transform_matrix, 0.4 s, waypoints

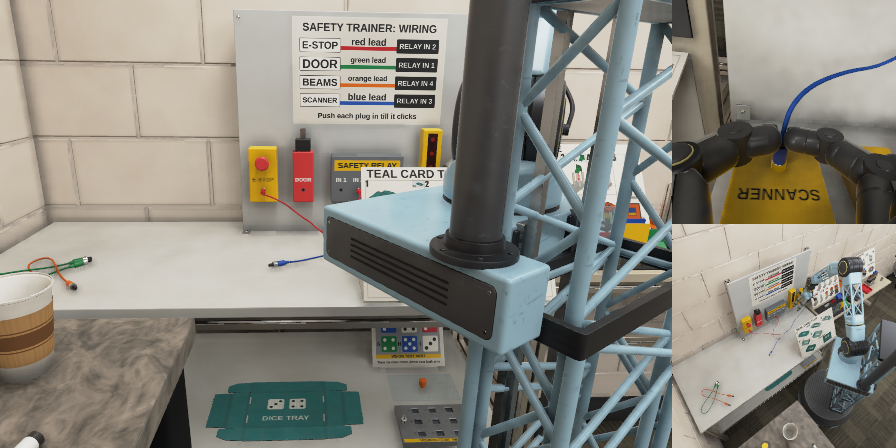R 519 -517 141, 14 -2 -99, 49 87 5, 1, tips 0 -14 158, 30 109 169, 0 10 159, -30 108 169. Camera -358 591 474, 77 -56 -30, -58 -81 1
matrix: -0.863 0.485 0.140 0.519 0.488 0.873 -0.017 -0.517 -0.130 0.053 -0.990 0.141; gripper: 0.001; thumb: 0.000 -0.014 0.158; index: 0.030 0.109 0.169; middle: 0.000 0.010 0.159; ring: -0.030 0.108 0.169

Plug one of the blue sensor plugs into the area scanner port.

matrix: -0.865 0.484 0.129 0.519 0.487 0.873 -0.015 -0.517 -0.120 0.050 -0.991 0.141; gripper: 0.016; thumb: 0.000 -0.021 0.158; index: 0.030 0.124 0.157; middle: 0.000 0.018 0.160; ring: -0.030 0.124 0.157
